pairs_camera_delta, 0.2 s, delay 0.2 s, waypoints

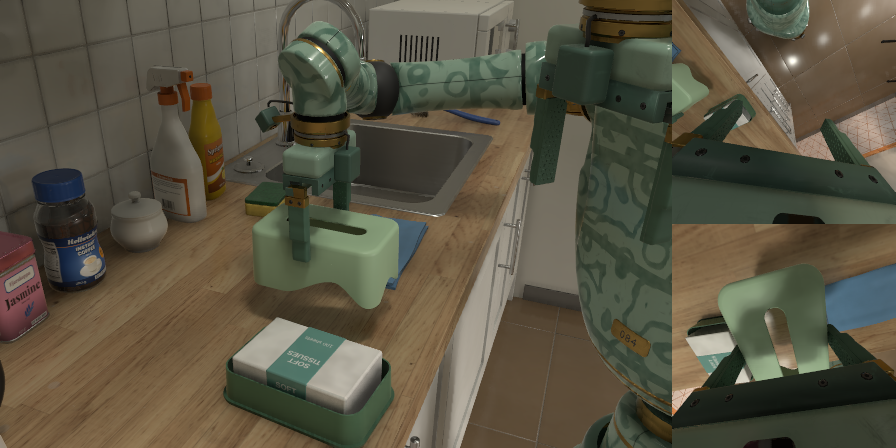R -17 9 764, 1 90 43, 41 -39 82, 107. L 201 -23 466, 0 90 43, 37 40 -84, 110. Camera 462, 0 -90 -43

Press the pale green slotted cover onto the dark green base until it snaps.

R: position x=+10 y=+30 z=-86 rotation rx=+0.0 ry=-0.6 rz=+0.4 grip=-15 | L: position x=+0 y=+1 z=-1 rotation rx=+0.1 ry=+0.0 rz=+0.0
